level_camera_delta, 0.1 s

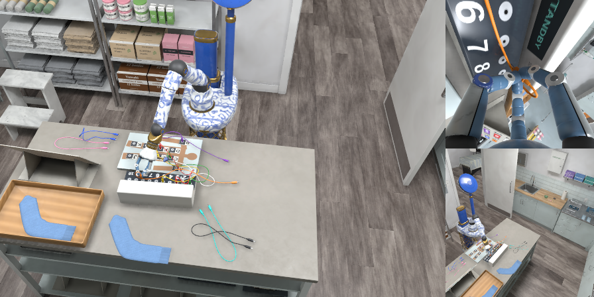R -397 1698 1253, -34 69 -64, -35 -72 -60, 1, tips 0 -5 142, 10 1 144, -10 1 144. Base. Camera 1796, 1 76 65, 100 -1 0

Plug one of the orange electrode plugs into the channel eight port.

R501499500500500501517t500515490i472489479m528489479 B500500500
